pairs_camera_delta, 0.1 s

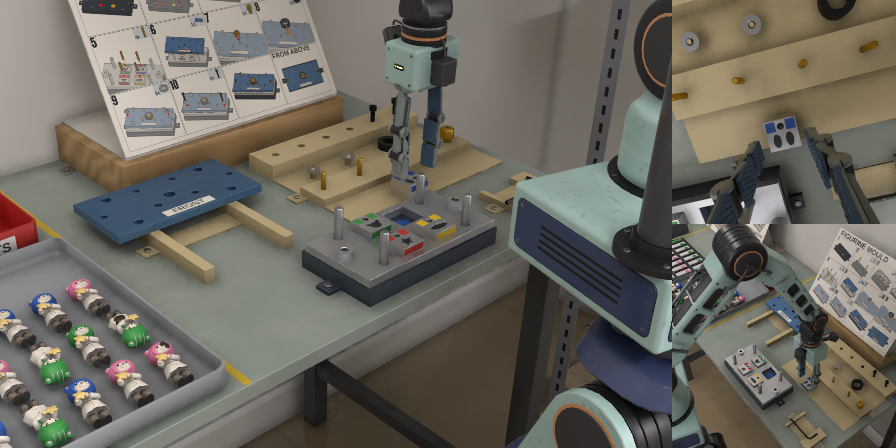R 117 -98 1381, -2 88 48, 72 -32 61, 52. Base. Camera 1436, 2 -88 -48

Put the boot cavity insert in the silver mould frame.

position x=+0 y=+12 z=+6 rotation rx=+0.0 ry=+0.7 rz=+0.4 | base forward=+0 left=+0 turn_left=+0.0
